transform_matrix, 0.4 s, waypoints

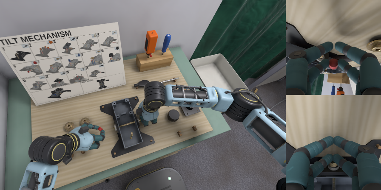R 447 24 47, 0 0 -100, -100 0 0, 0, tips 19 -6 130, 19 7 130, -19 5 130, -19 -8 131. L 439 241 62, 26 -49 -83, 81 58 -9, 1, tips 19 10 129, 19 -8 128, -19 -14 130, -19 15 130. Base. Camera 253 182 692, 42 -25 -87, -33 -94 11
right matrix: 0.000 -1.000 0.000 0.447 -1.000 0.000 -0.001 0.024 0.001 0.000 -1.000 0.047; gripper: 0.000; thumb: 0.019 -0.006 0.130; index: 0.019 0.007 0.130; middle: -0.019 0.005 0.130; ring: -0.019 -0.008 0.131
left matrix: -0.525 0.811 0.257 0.439 0.650 0.578 -0.494 0.241 -0.549 -0.092 -0.831 0.062; gripper: 0.001; thumb: 0.019 0.010 0.129; index: 0.019 -0.008 0.128; middle: -0.019 -0.014 0.130; ring: -0.019 0.015 0.130
base: 0.000 0.000 0.000

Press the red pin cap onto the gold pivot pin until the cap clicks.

right matrix: 0.000 -1.000 -0.001 0.447 -1.000 0.000 -0.001 0.024 0.001 0.001 -1.000 0.047; thumb: 0.019 -0.003 0.130; index: 0.019 0.003 0.129; middle: -0.019 0.002 0.129; ring: -0.019 -0.005 0.129
left matrix: 0.039 0.978 0.204 0.447 0.917 0.046 -0.396 0.230 -0.396 0.203 -0.895 0.052; middle: -0.019 -0.008 0.128; ring: -0.019 0.009 0.128
